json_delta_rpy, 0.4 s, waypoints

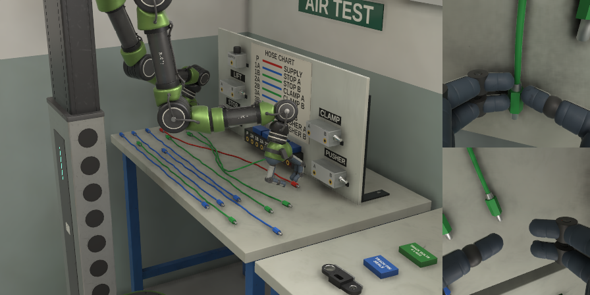R 435 -423 927, 30 -17 -94, 95 -2 31, 24, tips 0 -21 129, 12 20 131, -12 20 131. L 486 422 855, 13 9 -99, -99 -5 -14, 7, tips 0 13 128, 12 -11 130, -12 -12 131. Base. Camera -658 -2025 1776, 44 83 -35, 88 -47 -1

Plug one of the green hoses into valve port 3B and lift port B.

{"right": {"position": {"x": 0.0, "y": -0.2, "z": -0.1}, "thumb": {"thumb_x": 0.0, "thumb_y": 0.7, "thumb_z": -0.7}, "index": {"index_x": 0.0, "index_y": -0.1, "index_z": -0.1}, "middle": {"middle_x": 0.0, "middle_y": -0.1, "middle_z": 0.1}}, "left": {"position": {"x": -13.8, "y": -22.6, "z": 106.8}, "rotation": {"roll": -1.8, "pitch": -12.2, "yaw": -21.3}, "grip": 0.00, "thumb": {"thumb_x": 0.0, "thumb_y": -3.0, "thumb_z": -1.3}, "index": {"index_x": 0.0, "index_y": 2.2, "index_z": -1.3}, "middle": {"middle_x": 0.0, "middle_y": 3.0, "middle_z": -1.3}}, "base": {"forward": 0.2, "left": 0.0, "turn_left": 0.0}}
